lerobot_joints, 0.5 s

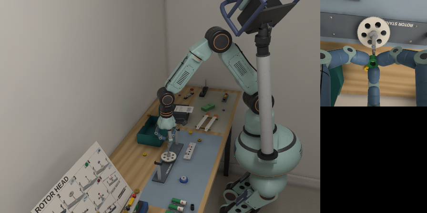R joints -28 20 114 -6 39 -32, 378 208 135, 1 0 -100, 42 91 0, 12, tips 0 -15 131, 12 7 130, -12 7 130. Torso joints 271. Base. Camera -74 1405 1040, 33 -81 -48, -94 -34 -6
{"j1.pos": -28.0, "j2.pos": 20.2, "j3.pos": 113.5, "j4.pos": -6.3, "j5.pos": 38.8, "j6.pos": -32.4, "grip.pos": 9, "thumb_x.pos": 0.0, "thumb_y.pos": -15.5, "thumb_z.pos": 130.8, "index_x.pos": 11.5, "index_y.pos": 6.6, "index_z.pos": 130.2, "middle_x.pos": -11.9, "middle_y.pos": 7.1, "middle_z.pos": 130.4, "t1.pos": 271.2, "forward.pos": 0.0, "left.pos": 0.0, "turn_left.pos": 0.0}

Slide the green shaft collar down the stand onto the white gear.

{"j1.pos": -28.1, "j2.pos": 21.1, "j3.pos": 113.7, "j4.pos": -6.4, "j5.pos": 38.0, "j6.pos": -32.2, "grip.pos": 0, "thumb_x.pos": 0.0, "thumb_y.pos": -12.3, "thumb_z.pos": 129.1, "index_x.pos": 7.2, "index_y.pos": 4.2, "index_z.pos": 127.2, "middle_x.pos": -6.9, "middle_y.pos": 4.4, "middle_z.pos": 127.6, "t1.pos": 271.2, "forward.pos": 0.0, "left.pos": 0.0, "turn_left.pos": 0.0}
